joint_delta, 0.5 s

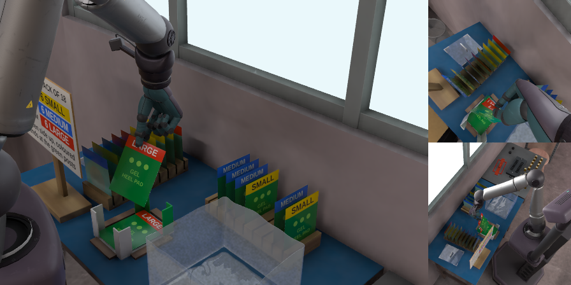R joints 12 24 46 108 -16 49 15, 389 198 190, -50 -15 -85, 75 41 -52, 0, tips 15 37 125, 17 51 125, 6 45 64, -10 42 57, -22 42 52. Torso joints 683. Base. Camera 51 -711 707, 43 77 -48, 87 -49 1

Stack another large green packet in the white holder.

R446525456526466465592500t502510497i500498499m500500500r500500500l500500500 B500500500
